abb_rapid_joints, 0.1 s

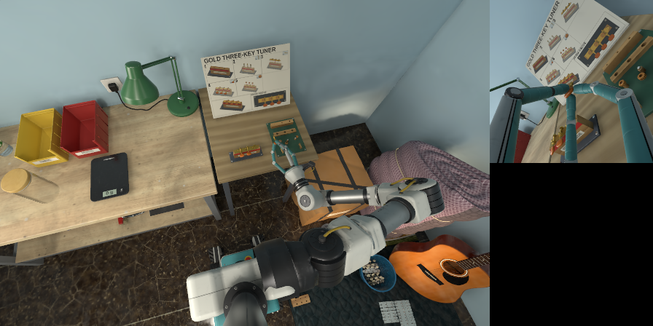R joints 55 78 -117 116 -73 -63 -41, 509 -289 107, 99 16 -6, -6 -5 -100, 7, tips 0 -10 199, 8 5 199, -9 5 199. Torso joints 430. Base. Camera 38 -26 1052, 40 -10 -91, -24 -97 -1
MoveAbsJ [54.9,77.6,-117.1,116.5,-73.3,-62.9,-40.9], vmax, fine, tool0;
g_MoveTo 6.6;
Set_thumb [0.0,-10.2,199.4];
Set_index [7.8,4.9,198.8];
Set_middle [-8.6,4.5,198.9];
Set_torso [429.6];
Set_base [0.0,0.0,0.0];

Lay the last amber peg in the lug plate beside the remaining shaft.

MoveAbsJ [49.6,68.8,-118.5,114.5,-73.8,-73.4,-47.8], vmax, fine, tool0;
g_MoveTo 0.0;
Set_thumb [0.0,-4.3,197.7];
Set_index [6.8,0.9,197.8];
Set_middle [-8.4,1.5,198.1];
Set_base [0.1,0.0,0.0];
